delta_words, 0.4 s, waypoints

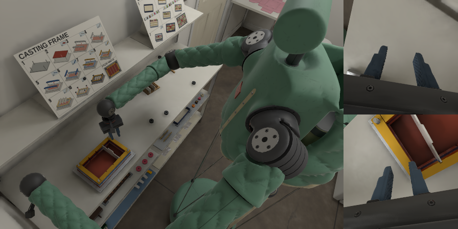R -185 1093 701, 16 98 -11, -83 7 -56, 28. L -410 1091 330, 1 100 0, -94 1 34, 46. Base. Camera 2027, 9 78 62, 99 -12 0

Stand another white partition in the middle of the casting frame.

R right 54 down 11 away 105 tipaway 9 cw 40 tipleft 1 L right 0 B500500500
